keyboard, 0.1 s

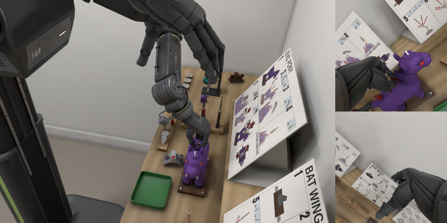R 17 193 350, 0 100 0, 97 0 -23, 81, tips 13 -10 103, 18 89 104, 3 90 105, -11 90 102, -24 88 86. L 100 623 628, 0 100 -1, -97 1 23, 0, tips 13 -31 104, 14 -49 106, 6 -37 53, -8 -36 48, -18 -35 43. Base. Camera 796, 1 62 79, 100 -2 0

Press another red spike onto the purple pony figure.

L> f1 thumb 0 -1 -1 index 0 1 -1
